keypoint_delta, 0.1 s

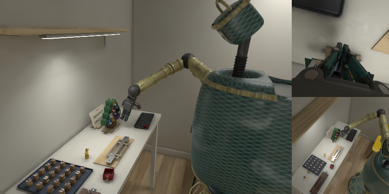R -135 637 1288, -30 95 10, -29 1 -96, 3. Base. Camera 722, 1 34 94, 100 -3 0

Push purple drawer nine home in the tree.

R494499502501501505498501496 B500500500
